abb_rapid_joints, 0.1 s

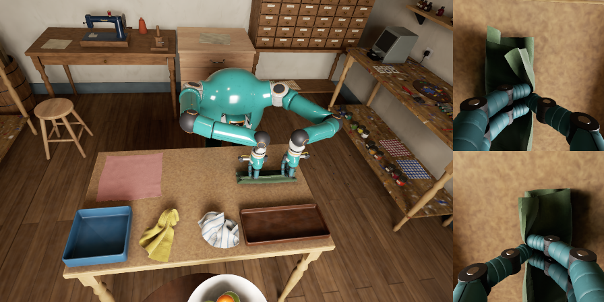R joints 127 36 -86 86 -75 84 77, 495 32 60, -4 0 -100, -100 1 4, 0, tips 0 -5 143, 12 6 145, -12 6 145. L joints 97 65 -52 105 -87 102 62, 499 192 65, -3 -1 -100, 100 0 -3, 0, tips 0 5 142, 12 -6 145, -12 -6 145. Torso joints 370. Base. Camera 1290 -266 1000, -71 14 -69, 13 99 7
T_ROB_R: MoveAbsJ [127.4,36.0,-85.8,86.3,-74.7,83.9,76.9], vmax, fine, tool0;
T_ROB_R: g_MoveTo 0.0;
T_ROB_R: Set_thumb [0.0,-4.6,142.6];
T_ROB_R: Set_index [11.5,6.5,145.1];
T_ROB_R: Set_middle [-11.5,6.4,144.9];
T_ROB_L: MoveAbsJ [96.9,65.4,-51.8,105.5,-87.3,102.3,62.3], vmax, fine, tool0;
T_ROB_L: g_MoveTo 0.0;
T_ROB_L: Set_thumb [0.0,4.6,142.3];
T_ROB_L: Set_index [11.5,-6.3,144.7];
T_ROB_L: Set_middle [-11.5,-6.2,145.1];
Set_torso [370.1];
Set_base [0.0,0.0,0.0];

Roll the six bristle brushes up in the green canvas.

T_ROB_R: MoveAbsJ [127.2,35.9,-85.8,85.7,-74.8,83.9,76.4], vmax, fine, tool0;
T_ROB_R: Set_thumb [0.0,3.0,139.0];
T_ROB_R: Set_index [11.5,-1.3,141.7];
T_ROB_R: Set_middle [-11.5,-0.8,141.5];
T_ROB_L: MoveAbsJ [96.9,65.2,-51.9,105.1,-87.6,102.2,62.1], vmax, fine, tool0;
T_ROB_L: Set_thumb [0.0,-2.9,138.5];
T_ROB_L: Set_index [11.5,1.2,141.5];
T_ROB_L: Set_middle [-11.5,1.0,141.7];
